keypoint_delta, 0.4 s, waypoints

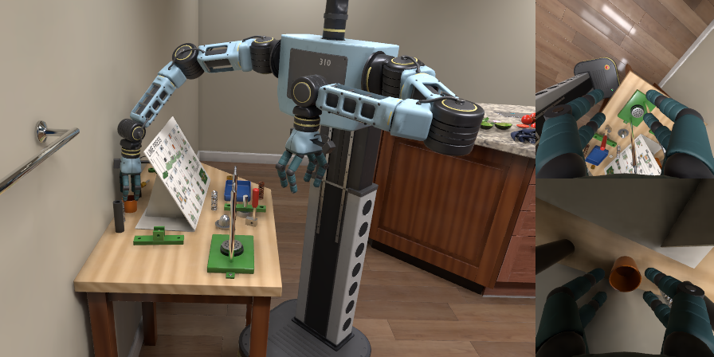R -434 629 1299, -8 100 -4, 41 0 -91, 51, tips 19 -34 131, 19 34 131, -19 34 131, -19 -34 131. L 106 394 928, 0 100 -1, -81 0 -58, 54, tips 18 35 131, 19 -35 131, -19 -36 131, -19 35 131. Base. Camera 1455, 2 39 92, 100 -6 0

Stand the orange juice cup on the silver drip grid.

R499525499498500504502500496t500500500i500500500m500500500r500500500 L500500500499500500499500500i500500500m500501500r500500500 B500500500
